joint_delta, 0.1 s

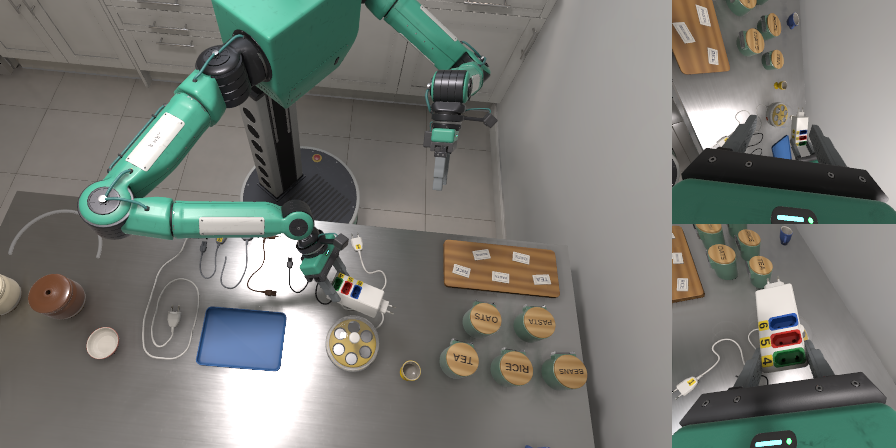R joints 96 78 -107 125 -135 57 36, 582 -394 239, 69 -5 -72, 31 -88 36, 58. L joints 64 12 -49 108 -131 83 94, 609 -87 381, 50 -59 -64, 14 -67 73, 78. Torso joints 738. Camera 753 -627 1231, -26 32 -91, 74 68 2

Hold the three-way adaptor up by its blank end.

R515483499498561474352491 L475457497470463539602500
